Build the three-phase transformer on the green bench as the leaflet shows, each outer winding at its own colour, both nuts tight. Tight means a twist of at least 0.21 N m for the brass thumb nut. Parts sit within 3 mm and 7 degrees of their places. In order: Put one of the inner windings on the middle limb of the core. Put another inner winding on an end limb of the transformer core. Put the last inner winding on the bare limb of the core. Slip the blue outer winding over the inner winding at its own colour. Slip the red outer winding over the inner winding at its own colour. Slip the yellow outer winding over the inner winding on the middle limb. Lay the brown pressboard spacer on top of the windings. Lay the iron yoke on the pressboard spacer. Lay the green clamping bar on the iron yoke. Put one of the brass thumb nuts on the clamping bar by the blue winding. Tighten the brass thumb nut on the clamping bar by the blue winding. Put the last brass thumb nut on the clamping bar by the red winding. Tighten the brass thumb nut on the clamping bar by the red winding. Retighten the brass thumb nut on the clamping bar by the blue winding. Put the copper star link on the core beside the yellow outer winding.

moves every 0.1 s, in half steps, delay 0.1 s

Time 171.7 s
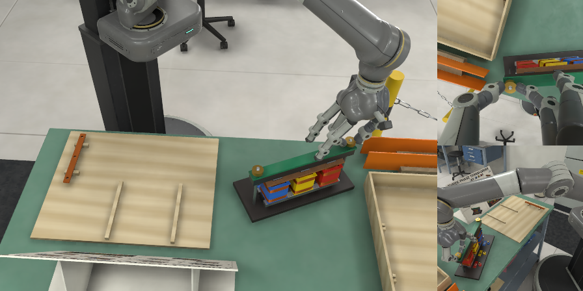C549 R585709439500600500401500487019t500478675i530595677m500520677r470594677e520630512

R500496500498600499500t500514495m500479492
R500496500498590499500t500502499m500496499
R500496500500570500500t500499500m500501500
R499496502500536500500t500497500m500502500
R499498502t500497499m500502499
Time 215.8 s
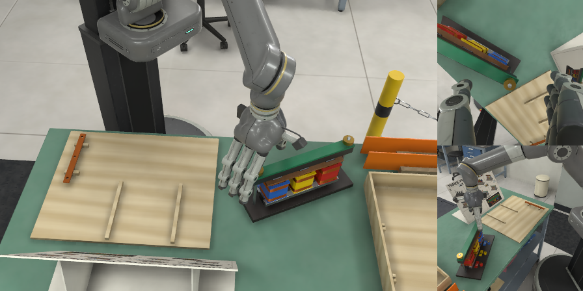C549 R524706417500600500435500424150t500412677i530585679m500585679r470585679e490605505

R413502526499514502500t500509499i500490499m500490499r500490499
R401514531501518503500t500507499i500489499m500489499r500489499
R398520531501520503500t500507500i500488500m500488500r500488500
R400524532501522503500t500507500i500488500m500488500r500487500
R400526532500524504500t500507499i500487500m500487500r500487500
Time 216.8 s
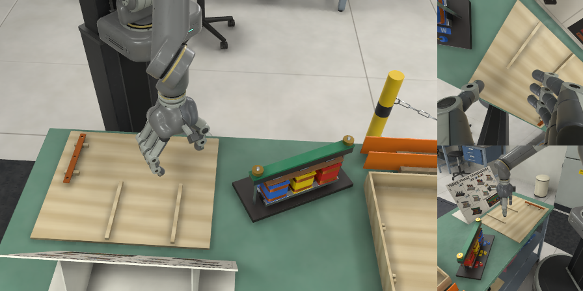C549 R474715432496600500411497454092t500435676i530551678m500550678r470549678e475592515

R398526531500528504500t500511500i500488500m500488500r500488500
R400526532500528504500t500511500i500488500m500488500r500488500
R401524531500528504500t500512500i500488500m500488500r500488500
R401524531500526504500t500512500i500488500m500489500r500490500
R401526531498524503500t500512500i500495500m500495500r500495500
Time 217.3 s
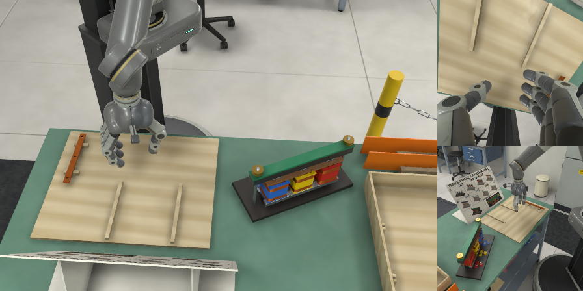C549 R446722441493600501402493480058t500451676i530533678m500532678r470531678e469590514

R398526531497522505500t500512500i500496500m500496500r500497500
R400526532498522503500t500512500i500498500
R404526530498520503500t500512500
R410528527498516503500t500506498i500496499m500496499r500496499
R426526525499512502500t500503500i500499500m500499500r500499500
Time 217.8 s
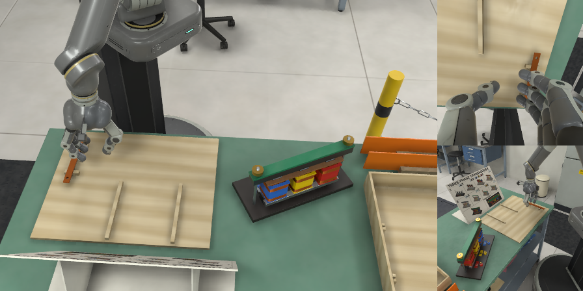C549 R416730450491600501400491503033t500469676i530525678m500525678r470525678e460592507

R443524519501506503500t500504499i500498500m500498500r500498500
R462522512t500512497i500495499m500495499r500495499
R481518505499500502500t500501500i500499500m500499500r500500501
R492512502t500499501i500502500m500502500r500502500
Rr500504501
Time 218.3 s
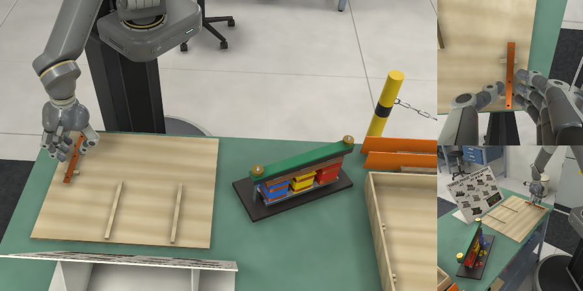C549 R404736454489599501401489507022t500476674i530521677m500521677r470522678e456595502

Rm500503501
hold
R500500500
R500504500
R500512500
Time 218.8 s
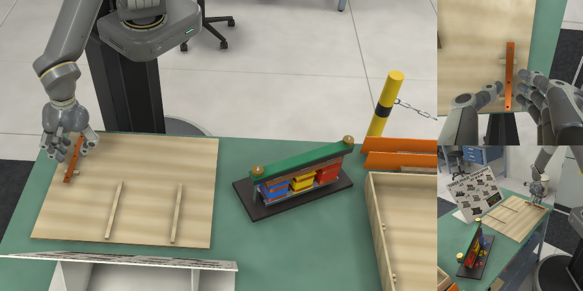C549 R404737454489599501401489507028t500473676i530524678m500525678r470525678e456595502

R501520498
R501524498
R502522501t500504501i500496501m500494500r500495500
R500514500
R500506500t500505500i500495500m500494500r500494500
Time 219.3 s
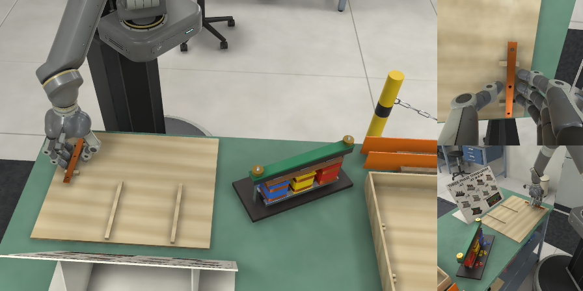C549 R404742453489599501401489507025t500475676i530523678m500522678r470523678e455597499

Rt500506500i500494500m500494500r500494500
Rt500506500i500494500m500494500r500494500
Rt500505500i500494500m500494500r500494500
Rt500501499i500499499m500498499r500499499
Rt500511495i500495497m500494497r500495497
Rt500521490i500490495m500489495r500490495
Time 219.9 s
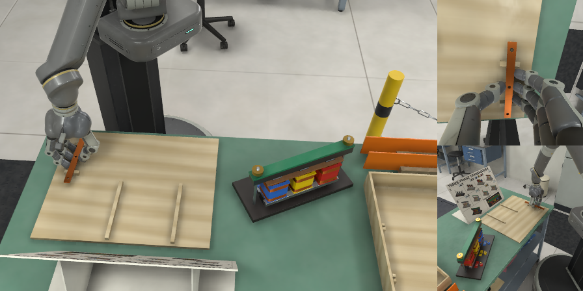C549 R404742453490599501401490507013t500479676i530516678m500516679r470516678e455597498

Rt500528486i500486494m500485494r500486494
Rt500528487i500486495m500485494r500486495
R500496500t500527487
R500482500i500485494m500484493r500485494
R514470500500498500500
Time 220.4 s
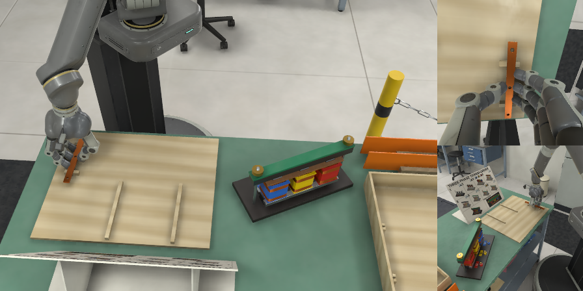C549 R404742453489599501401489507010t500482675i530516678m500515678r470515678e455597499

R540464499500496500500
R568468500498488499500
R590476499498476496500
R599484500498468496500
R596492501498464496500
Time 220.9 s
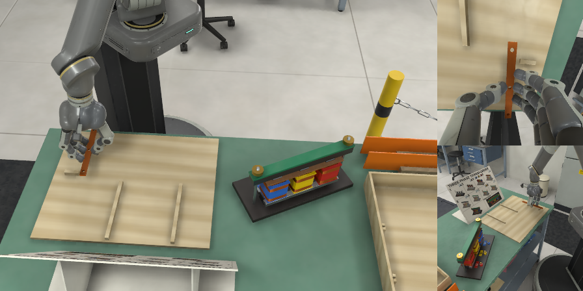C549 R421734453491600498401491494010t500482675i530515678m500515678r470515678e462590511

R587496500496464495500
R580496500496464495500
R578496499495464497500
R577496501495464497500
R575496500494464499500
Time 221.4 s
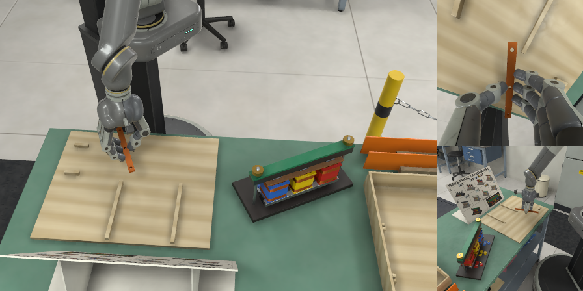C549 R442733453495600492407492463010t500482675i530515678m500515678r470515678e463587518

R572498502494466499500
R570498501494466499500
R568496500494464499500
R568496500494464499500
R568496500493464500500
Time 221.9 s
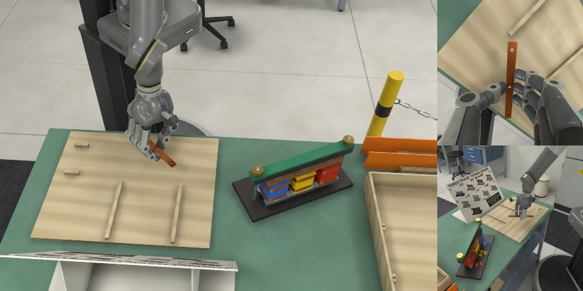C549 R462732453499599485425490435010t500482675i530515678m500515678r470515678e465585523

R567498499492464502500
R566498501492466502500
R566496501492466502500
R567496502492464502500
R568498500492464502500
